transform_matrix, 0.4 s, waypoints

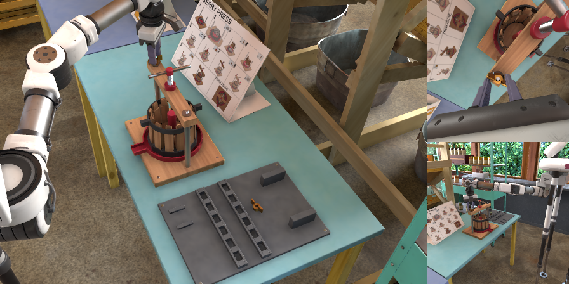R 692 505 264, 0 0 -100, -61 -79 0, 31. Base. Camera 339 -625 1135, 31 61 -73, 91 -42 3
matrix: 0.789 -0.615 0.005 0.692 -0.615 -0.789 -0.002 0.505 0.005 -0.002 -1.000 0.264; gripper: 0.031
base: 0.000 0.000 0.000

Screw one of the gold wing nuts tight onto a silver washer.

matrix: 0.611 -0.792 0.004 0.691 -0.792 -0.611 -0.003 0.505 0.005 -0.002 -1.000 0.264
